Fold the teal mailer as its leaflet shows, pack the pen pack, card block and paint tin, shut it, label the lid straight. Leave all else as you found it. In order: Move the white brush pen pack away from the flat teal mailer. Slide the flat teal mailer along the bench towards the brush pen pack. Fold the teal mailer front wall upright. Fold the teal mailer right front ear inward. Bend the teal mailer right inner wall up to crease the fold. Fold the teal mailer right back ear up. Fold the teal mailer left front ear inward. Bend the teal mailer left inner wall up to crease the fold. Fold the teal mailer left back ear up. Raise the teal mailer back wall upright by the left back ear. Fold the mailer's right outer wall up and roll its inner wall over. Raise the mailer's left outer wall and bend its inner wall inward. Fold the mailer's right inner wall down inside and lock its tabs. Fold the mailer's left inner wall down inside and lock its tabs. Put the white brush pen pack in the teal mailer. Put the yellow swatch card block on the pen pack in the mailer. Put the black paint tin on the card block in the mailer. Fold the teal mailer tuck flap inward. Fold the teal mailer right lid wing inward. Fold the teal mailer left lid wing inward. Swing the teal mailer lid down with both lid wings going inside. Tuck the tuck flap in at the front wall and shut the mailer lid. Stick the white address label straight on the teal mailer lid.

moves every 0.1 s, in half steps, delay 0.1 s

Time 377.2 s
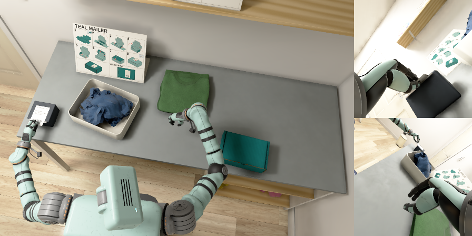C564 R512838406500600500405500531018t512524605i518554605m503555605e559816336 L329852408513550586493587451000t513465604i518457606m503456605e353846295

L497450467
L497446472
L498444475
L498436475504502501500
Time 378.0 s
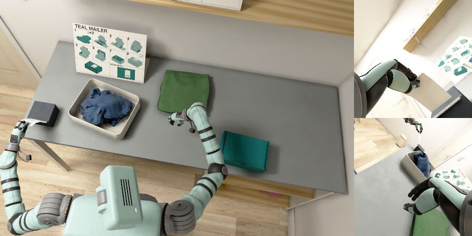C564 R512838405500600500405500531018t512524605i518554605m503555605e559816336 L327829396513548587493588452000t513464603i518458605m503457605e343837280

hold
hold
hold
L537468502
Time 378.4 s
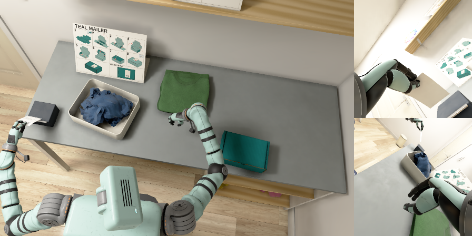C564 R512838405500600500405500531018t512524605i518554605m503555605e559816336 L327826395513547587493588453000t513464603i518458605m503457605e342835278

L572438506
L587434509
L592440512502500501500
L598456518
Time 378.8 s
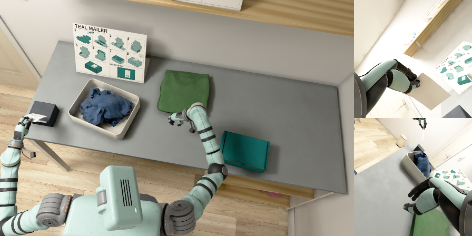C564 R512838405500600500405500531018t512524605i518554605m503555605e559816336 L339816396513547587493588453000t513464603i518458605m503457605e335826276

L602474523501498498500e449408548
L602486526501496498500e464428570
L602492526500496500500e484464583
L601494525499494502500
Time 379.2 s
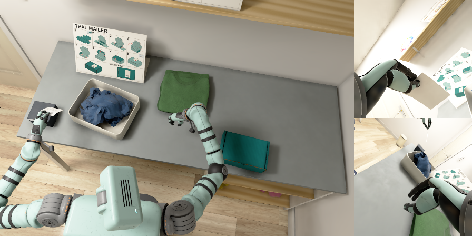C564 R512838405500600500405500531018t512524605i518554605m503555605e559816336 L362810402512547588494588454000t513464603i518458605m503457605e325808286

L602494523499494502500
L603494524499496502500
L605496523497498501500e542550594
L606498517498498499500e555558588
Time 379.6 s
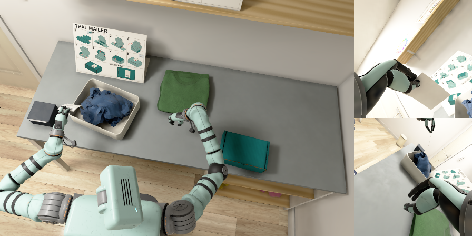C564 R512838405500600500405500531018t512524605i518554605m503555605e559816336 L384810408507547588496588453000t513464603i518458605m503457605e328812306

L608498510500496500500e570566584
L609498504499496502500e581566577
L609500497e591562566
L607500489500498500500e595558555
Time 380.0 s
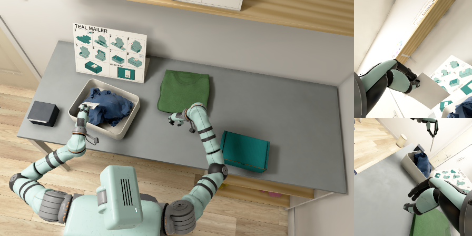C564 R512838405500600500405500531018t512524605i518554605m503555605e559816336 L408811411504548587498587452000t513464603i518458605m503457605e343826324

L606502483e601552547
L606504481498498499500e605546537
L603506477498496499500t504477488m502510494e606538528
L601506473e604530520
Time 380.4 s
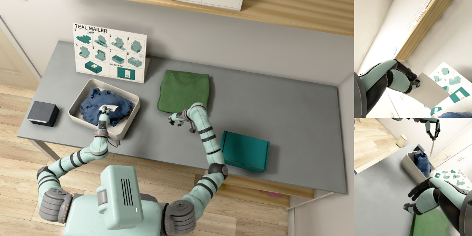C564 R512838405500600500405500531018t512524605i518554605m503555605e559816336 L432812409502549587499587451000t513464603i518458605m503457605e365838335

L602506471500498500500e602524512
L602508471500498500500e603516507
L602506471500498500500e600510503
L600506472498498499500e600504501
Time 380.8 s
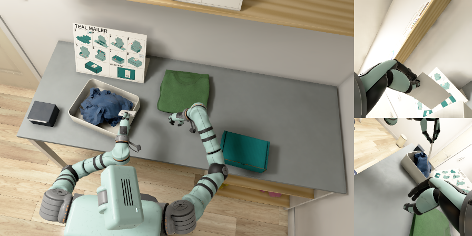C564 R512838405500600500405500531018t512524605i518554605m503555605e559816336 L455814403500549587500587451000t514464603i518458605m507457605e389844338

L600506472498498499500e599496495
L601508473499498502500e595488493
L594506473500498500500e583478504
L555502481e547482509
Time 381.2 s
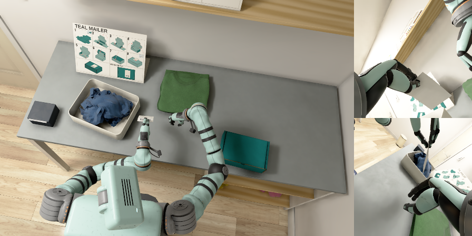C564 R512838405500600500405500531018t512524605i518554605m503555605e559816336 L478816397497550587501587450000t514464603i518458605m507457605e411844336

hold
Lt504477488m497510494
hold
hold
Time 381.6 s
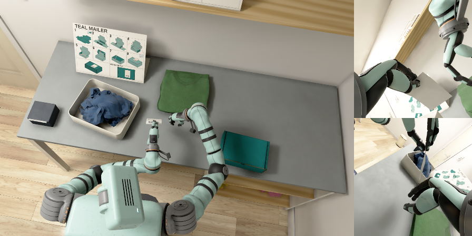C564 R512838405500600500405500531018t512524605i518554605m503555605e559816336 L486817395497550587502587450000t514465603i518458605m507457605e417841337

hold
hold
L496498499
L496498499
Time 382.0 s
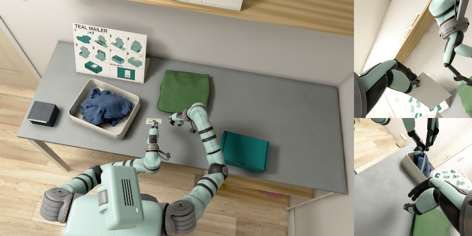C564 R512838405500600500405500531018t512524605i518554605m503555605e559816336 L486817395497550587502587450000t514465603i518458605m507457605e417841337

hold
Lt505477488m497511494
hold
B500498499
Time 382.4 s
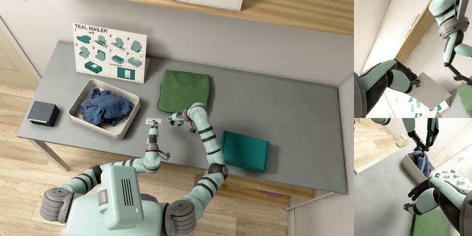C564 R512838405500600500405500531018t512524605i518554605m503555605e559816336 L485817395497550587502587450000t514465603i518458605m507457605e417842337

B501491496
Lm499510495 B503481492
B504470487
Lm501508495 B505461483
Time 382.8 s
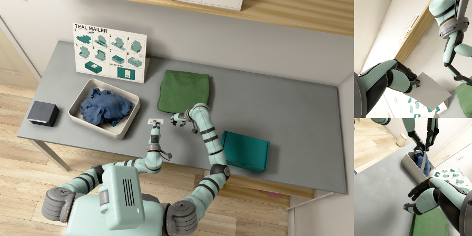C564 R517838405500600500405500532018t512524605i518554605m503555605e564816335 L490817395498550587501587450000t514465603i518458605m503457605e422842338

Lm503505497 B505453480
B506447477
Lm500508495 B507441474
B507437472
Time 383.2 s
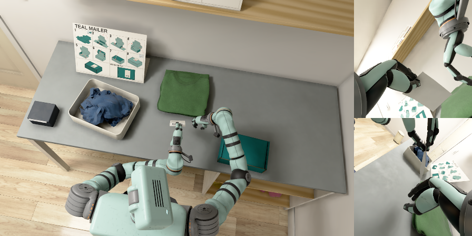C564 R547838401500600500408500538018t512524605i518554605m503555605e588816328 L519817393504550587498587450000t515465603i518458605m504457605e447842340

B507435472
B507435472
B507436472
Lt503477488m502507496 B507439473
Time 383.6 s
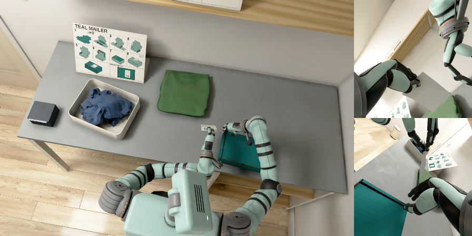C564 R587838393500600500411500546018t512524605i518554605m503555605e621816316 L558817387511550586493587451000t515465603i518458605m502458605e481842341

B506443475
B505449478
Lm500509495 B505456481
B505465484
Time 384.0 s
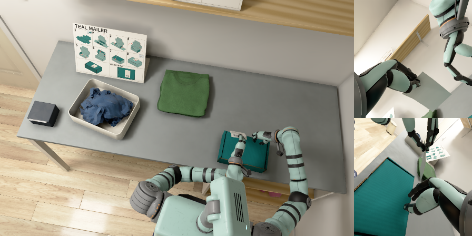C564 R621838382499600500415500553018t512524605i518554605m503555605e650816303 L593817379517550585490587451000t515465603i518458605m505457605e512842339

B503475489
B502485493
hold
hold
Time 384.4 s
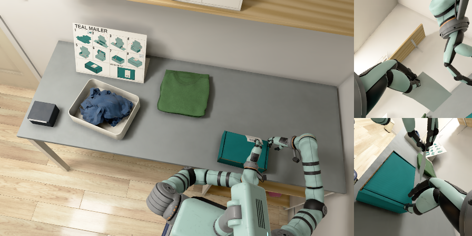C564 R638838376499600500417499556018t512524605i518554605m503555605e663816297 L609817374521550584488587452000t515465603i518458605m506458605e526842337

Lm498510494
hold
Lm499509495
Lm502506497
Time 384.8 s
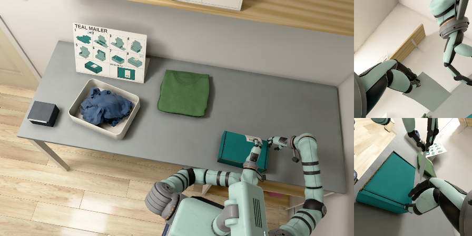C564 R636838376500600500417500556018t512524605i518554605m503555605e663816297 L608817374521550584488587452000t514465603i518458605m502458604e527842337

hold
hold
Lt502478488m500508495
hold
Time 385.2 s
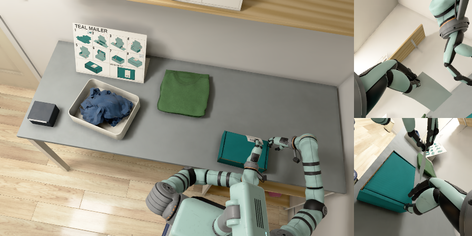C564 R637838376500600500417500556018t512524605i518554605m503555605e663816297 L608817374521550584488587452000t514465603i518458605m504457605e527842337

L499504497
L501530496e494498506
L500554493500498500500m501506496e490502505
L499558494e492508495
